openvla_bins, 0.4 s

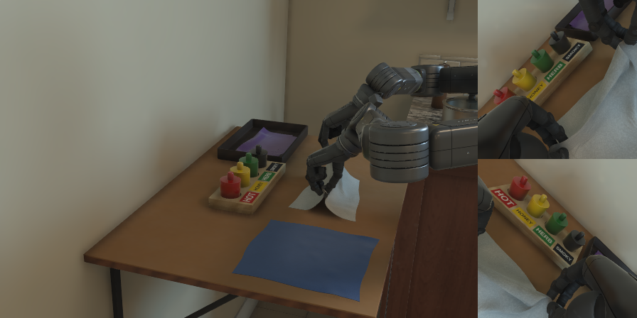R 255 -19 1551, -2 93 36, -98 -9 18, 0, tips 17 46 121, 24 60 125, 6 59 125, -10 43 56, -22 42 51. L 205 74 1415, -3 93 38, 82 24 -52, 0, tips 16 -40 123, 23 -54 125, 6 -53 124, -10 -43 56, -22 -41 51. Base. Camera 1531, 1 -93 -36

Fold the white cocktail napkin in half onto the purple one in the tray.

130 109 123 128 128 128 0 128 128 128 128 128 128 128 128 128 128 128 128 128 128 128 127 99 118 127 128 128 0 128 128 128 128 128 128 128 128 128 128 128 128 128 128 128 128 128 128
